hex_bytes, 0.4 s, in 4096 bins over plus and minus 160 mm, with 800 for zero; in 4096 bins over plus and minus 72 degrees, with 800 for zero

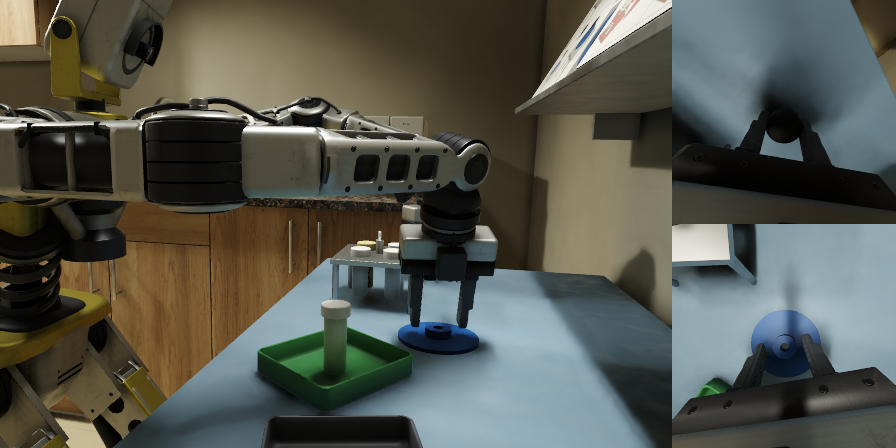R 138 211 629, 1 97 26, 100 0 -3, 50. L 185 220 938, 0 100 0, 92 0 40, 42. Base. Camera 1062, 0 15 99, 100 -2 0

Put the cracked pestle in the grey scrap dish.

A6B75D64F8148007B0996800800800800800800BA6800800800
